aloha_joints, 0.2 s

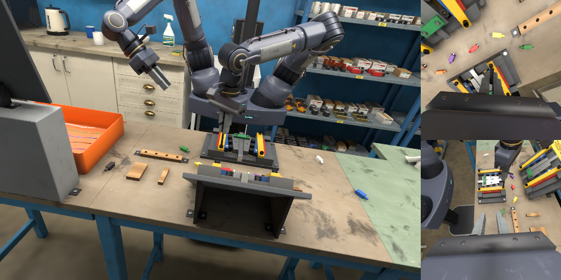R joints -9 23 -41 93 36 85 50, 432 -251 214, 0 71 -70, 100 1 0, 24. L joints -10 57 37 75 -48 78 -156, 500 -38 120, -3 1 -100, -56 -83 0, 6. Torso joints 579. Base. Camera 1174 -26 487, -85 -6 -52, -14 99 10
[-0.179, 1.002, 0.650, 1.305, -0.833, 1.353, -2.731, 0.05, -0.162, 0.395, -0.711, 1.627, 0.628, 1.488, 0.881, 0.22, 0.579, 0.000, 0.000, 0.000]

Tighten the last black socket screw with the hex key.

[-0.186, 0.979, 0.641, 1.307, -0.809, 1.362, -2.654, 0.00, -0.162, 0.395, -0.711, 1.627, 0.628, 1.488, 0.880, 0.22, 0.579, 0.000, 0.000, 0.000]
